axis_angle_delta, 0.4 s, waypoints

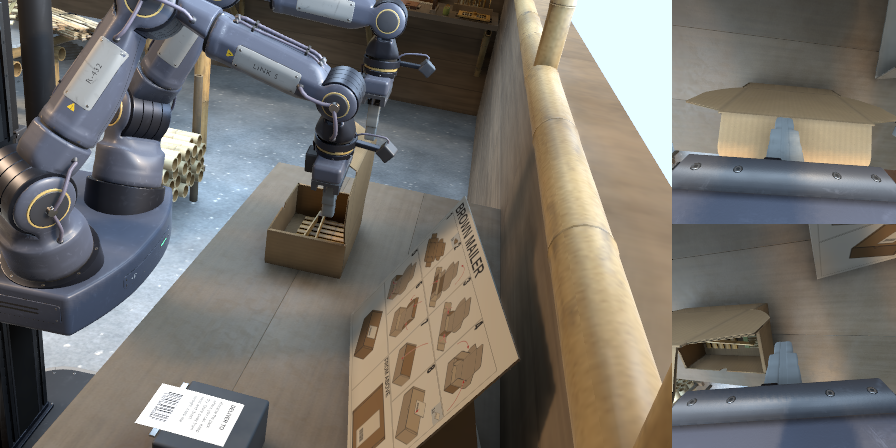R 505 -21 184, 1 21 -98, -6 -98 -21, 0. L 546 197 258, 1 0 -100, -5 -100 0, 0. Base. Camera 605 -1067 691, -7 89 -45, 98 15 13

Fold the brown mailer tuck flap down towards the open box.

right position: 0.0 0.0 0.0; rotation: 0.29 -0.84 -0.46 0.1
left position: -0.4 0.0 -2.4; rotation: 0.00 1.00 -0.02 0.1
base: 0.0 0.0 0.0
